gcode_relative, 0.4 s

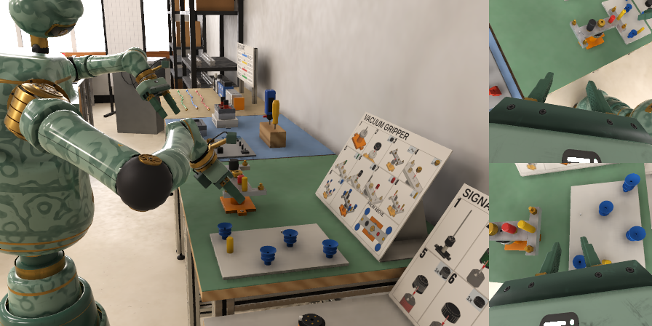R 491 -222 121, 62 5 -78, 7 -100 -1, 38. L 425 258 238, 44 -46 -77, -72 -70 1, 64. Base. Camera 151 -1218 555, 32 89 -32, 94 -34 0

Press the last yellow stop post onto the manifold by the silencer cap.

T1 G91 G1 X-40.8 Y-61.1 Z-23.6 A-0.1 B1.6 C0.7 S38.4
